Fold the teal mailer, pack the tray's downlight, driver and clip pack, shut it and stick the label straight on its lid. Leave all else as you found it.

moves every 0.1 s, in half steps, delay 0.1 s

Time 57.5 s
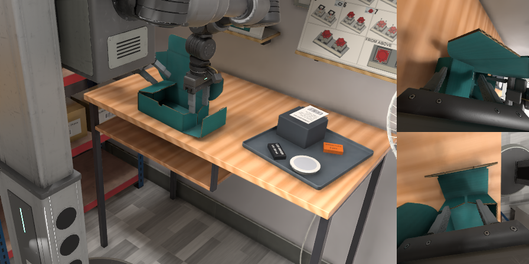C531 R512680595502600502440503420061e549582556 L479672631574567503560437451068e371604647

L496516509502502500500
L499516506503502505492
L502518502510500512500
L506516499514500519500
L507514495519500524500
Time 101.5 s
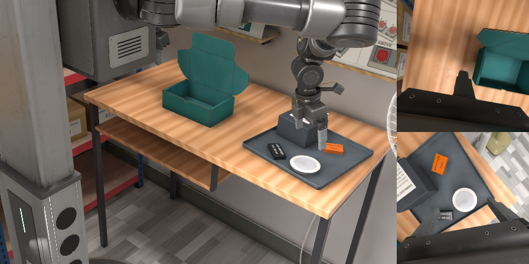C531 R593669537523597509536500407110e585566481 L474661642516597520579500439000e418564656

R499590496
R498588498
R498578498e493542525
R498562500502500500496e493534523
R500538500e496522511
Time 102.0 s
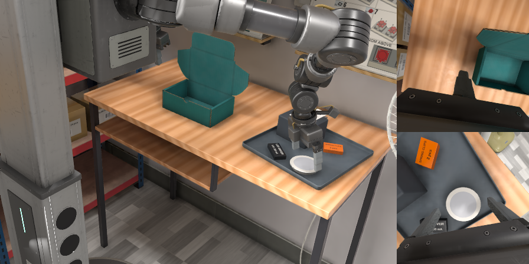C531 R593689536522597508536500407110e584577487 L474661642516597520579500439000e418564656

R500518500e497514504
R500506500500500500496
R500500500
R500498500500500500496
hold
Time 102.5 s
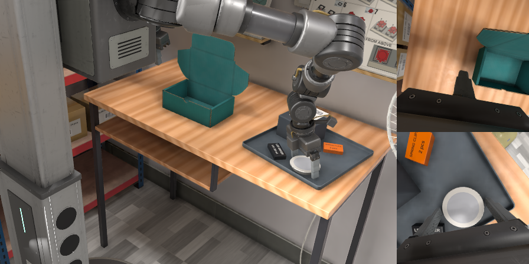C531 R593694537522597509536500407102e583581488 L474661642516597520579500439000e418564656

R500500500500500498496
hold
R498500498500500500496
hold
R500498500500500500496
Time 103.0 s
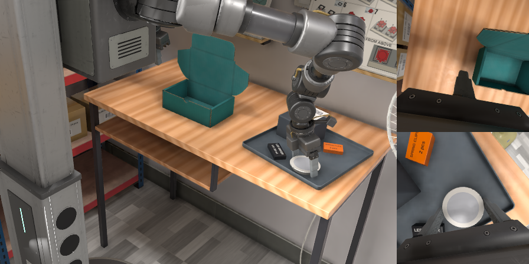C531 R593694537523597509536500407090e583581488 L474661642516597520579500439000e418564656

hold
hold
hold
R500444500500500500496
R498386502
R492354507
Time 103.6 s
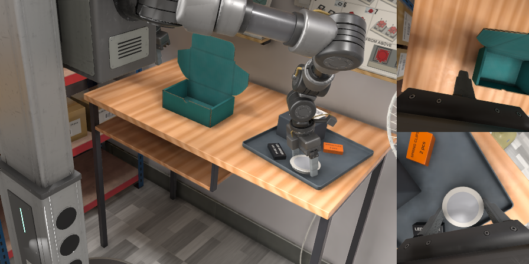C531 R593691537523597509536500407089e584579487 L474661642516597520579500439000e418564656

R480360518e509420488
R451400557498494502500
R422446598498486502500
R405482621498480502500
R398494628498478500500e478498645
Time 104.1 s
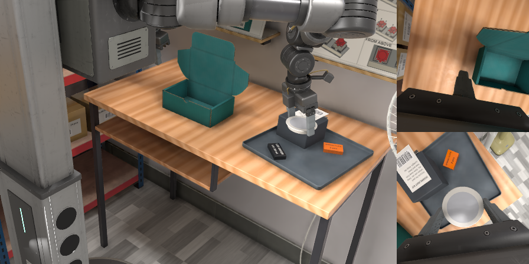C531 R584663547522597510540500408088e585563491 L474661642516597520579500439000e418564656

R397498623500476500500e464502642
R393498623502476500500e453504639
R390502614500476502500
R390504608500476500500
R387508601502476500500
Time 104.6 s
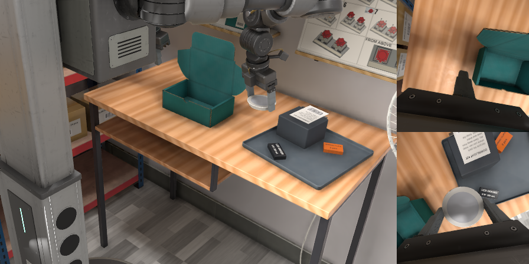C531 R558663578519597513558500418088e576565526 L474661642516597520579500439000e418564656

R384512594502476500500
R389510589502476500500e421512596
R395508584502478500500
R400508579500480498500
R402510576500480498500
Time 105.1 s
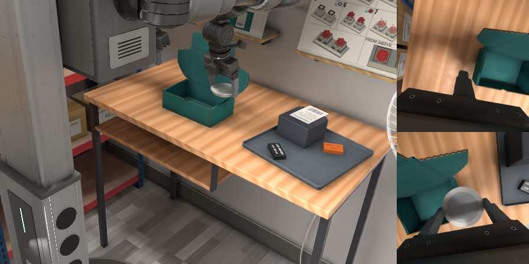C531 R530665602516597517573500432088e557568552 L474661642516597520579500439000e418564656

R412510571
R421506565502496500500
R432504553
R444504541
R465504530
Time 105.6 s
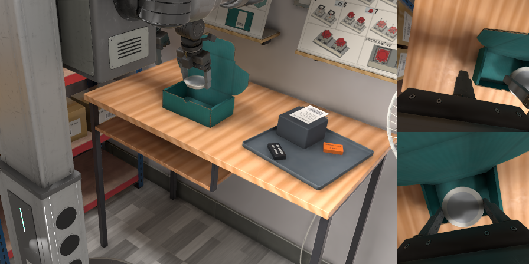C531 R508668619515597519579500439088e535572567 L474661642516597520579500439000e418564656

R480502516
R492500507
hold
hold
hold
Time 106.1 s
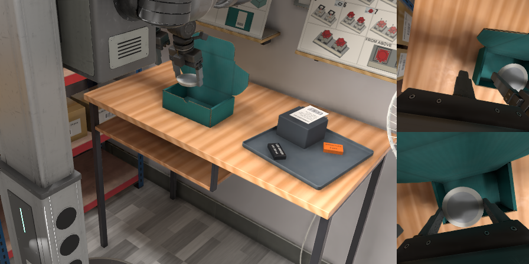C531 R503668623515597519579500439088e529574570 L474661642516597520579500439000e418564656

R504540503
R505580507
R505604505
R504600503
R502584498
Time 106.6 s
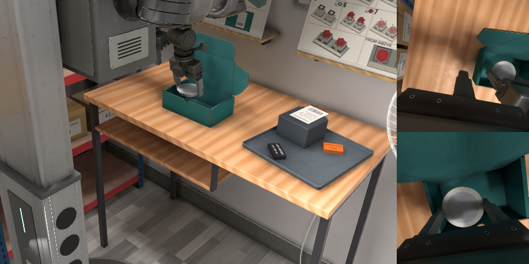C531 R504681624515597519579500439088e526583569 L474661642516597520579500439000e418564656

R498562500502500500513
R498532500
R500512498
hold
hold
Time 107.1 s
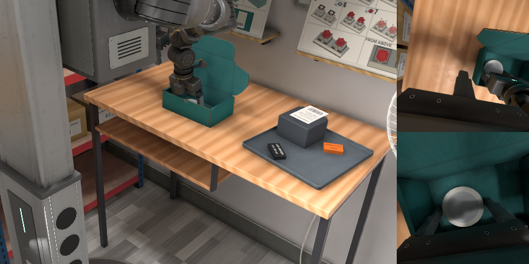C531 R504694624515597519579500439101e521592568 L474661642516597520579500439000e418564656

hold
R500460500
R500420500
R501384496
R507374485
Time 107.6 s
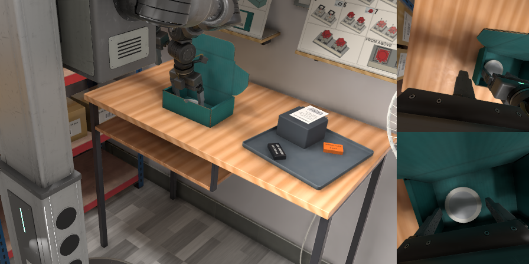C531 R504687624515597520579501439101e524587568 L474661642516597520579500439000e418564656

R541392460
R580426431498498500500
R611460409498496500500
R626482398498490502496e628468406
R628494394498480502500
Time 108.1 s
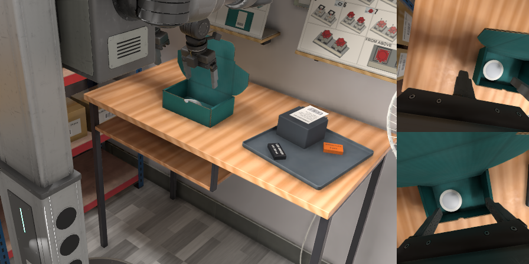C531 R517664612515597520580500440101e546571560 L474661643516597520579500439000e418564656

R629494392496470501500
R624494395496464501496
R621494399498462502496
R611494399500462500496e575478356
R599494396500462500496e558478361
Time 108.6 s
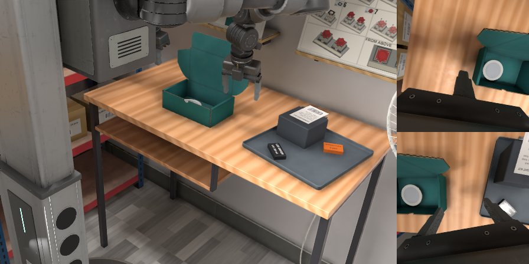C531 R549663586509597521592500462093e574566528 L474661642516597520579500439000e418564656

R585492395500462500496
R572492401500462500496
R562502411500462500496
R550516425500464500496 L500500500
R532532454502466500496
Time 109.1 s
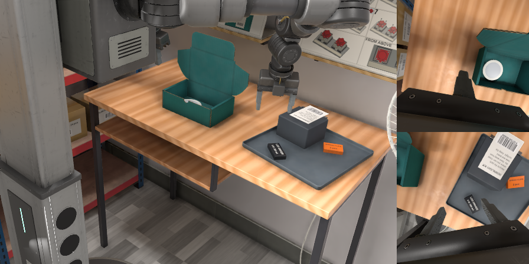C531 R570661561501597523600500494083e585562495 L474661642516597520579500439000e418564656

R515538479502470500496
R505530495502478500496
R500518498500488500496
R500508500500494498496
R498502500500498498496
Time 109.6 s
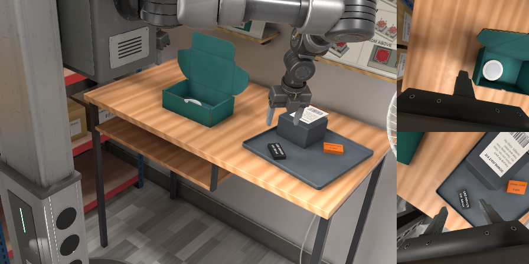C531 R574669555496597524599500516073e585566488 L474661642516597520579500439000e418564656

R500500500500500500496
R500500500500502500496
R500500500500500500496
R498500500500500500496
R500518500500500500497
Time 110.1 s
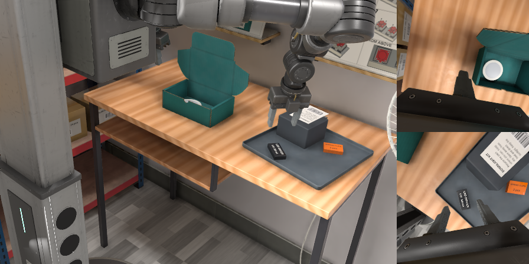C531 R574669555496597524599500517063e585566488 L474661642516597520579500439000e418564656

R500552502500502500500e496528518
R500580502e494542529
R500590502500502500500
R498584500
R498570500
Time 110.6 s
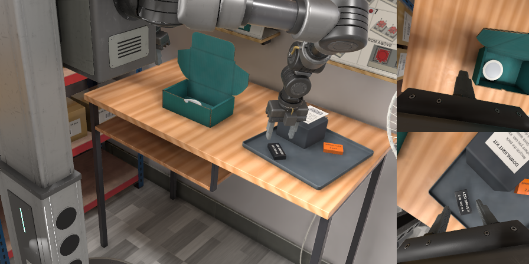C531 R574683555496597524599500516060e584573493 L474661642516597520579500439000e418564656

R498550500500500500496
R500526500
R500510502500500498496
hold
R498500500502500500496
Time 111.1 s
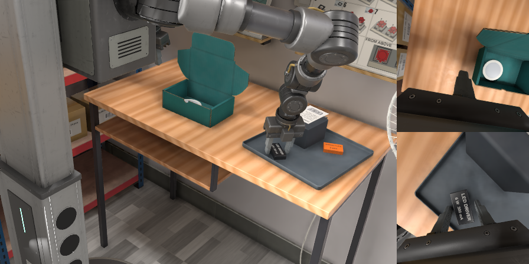C531 R574694555496597523599500515053e582581496 L474661642516597520579500439000e418564656

hold
R500498498500500500496
hold
R500500500500500500496
hold
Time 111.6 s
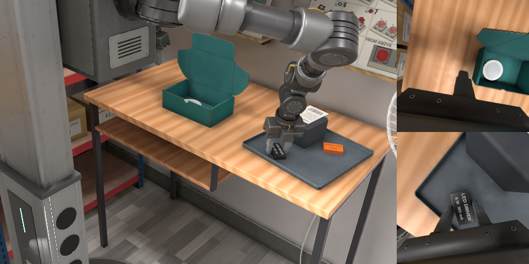C531 R574694555496597524599500515045e583581496 L474661642516597520579500439000e418564656

R500500500500500500496
hold
R500500500500500500496
R500470500
R500418500
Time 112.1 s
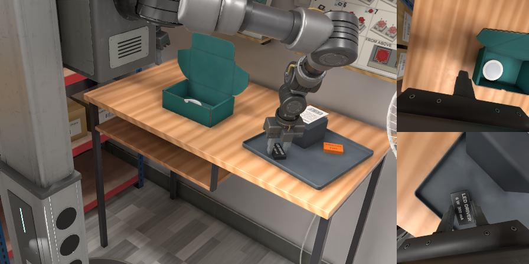C531 R574694555496597524599500515037e583581496 L474661642516597520579500439000e418564656

R499374504500504500500
R492358507498512500500e513412476
R475380534498524502500e505428517
R449420577496536501500
R426462609496544501500
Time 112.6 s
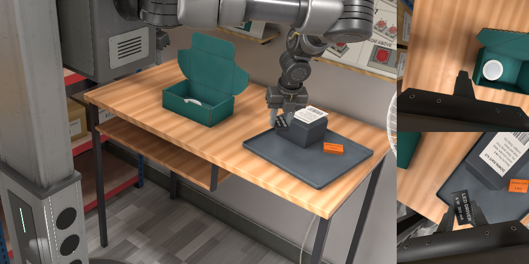C531 R572667557498597524600500507037e585565491 L474661642516597520579500439000e418564656

R411490622496548499500
R404504615498548500500
R397510603500548498500e438516649
R395512590502548498500
R397512583502550498500
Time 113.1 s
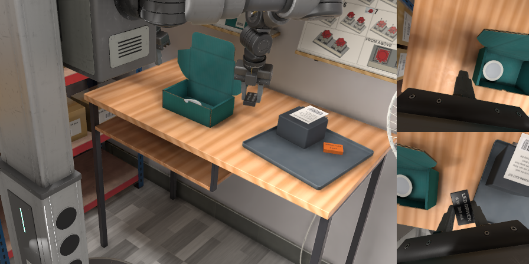C531 R551664585507598521595500468037e576566526 L474661643516597520579500439000e418564656

R404514580502544498500
R411514573502532498500
R423512564502520500500
R436508550
R454504535
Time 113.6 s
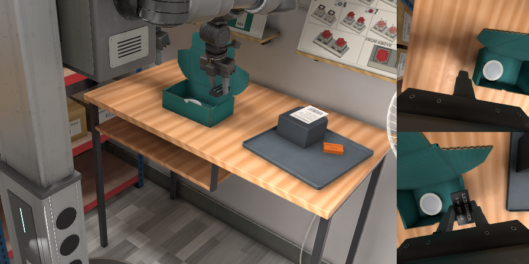C531 R527667604515597519580500440037e555572552 L474661643516597520579500439000e418564656

R473502521
R488502510
hold
hold
hold
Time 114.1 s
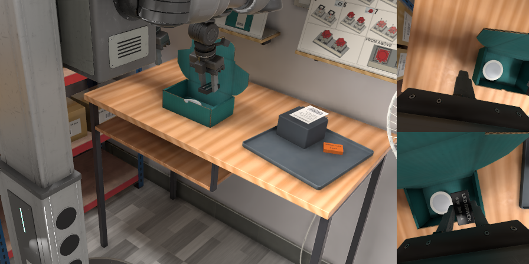C531 R521668610514597519579500439037e549574558 L474661642516597520579500439000e418564656

R502540502
R505580507
R505606505e475566501
R503600505
R500584500
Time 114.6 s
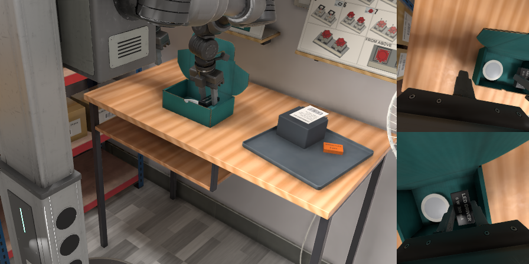C531 R521684611514597518579500439037e546582558 L474661642516597520579500439000e418564656

R498562500502498498514
R500532498
hold
hold
R500500500
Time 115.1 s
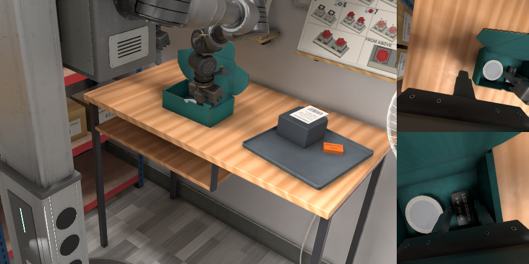C531 R521694611515597519580500439051e542591557 L474661642516597520579500439000e418564656

hold
R500500500
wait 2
R500462500
R500420500
R501382496
R507372485
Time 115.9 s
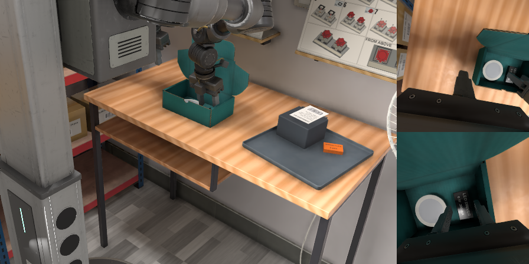C531 R521684611515597520580500439051e544586558 L474661642516597520579500439000e418564656

R539392459e561416470
R577422432
R609458408
R626478398498500502504
R630490396498494502500
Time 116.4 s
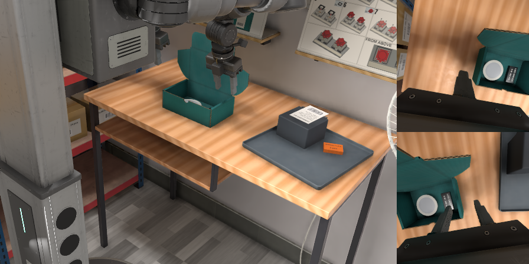C531 R537664596515597520580500439051e562569546 L474661642516597520579500439000e418564656

R631492403500486500508
R636494418500482500500e567478365
R644494436498482500505
R649494451498482500500
R647494459500482500504
